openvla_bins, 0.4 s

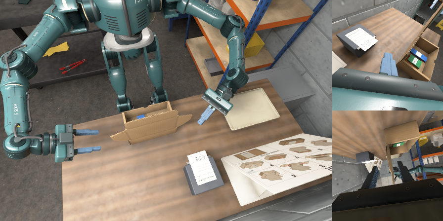R -248 106 615, 81 3 59, -28 -86 43, 50. L 136 43 676, -59 78 19, -73 -62 30, 0. Base. Camera 1623, 2 -45 -89

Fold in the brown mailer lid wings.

187 113 139 128 128 128 51 129 129 128 128 128 128 1 128 128 128
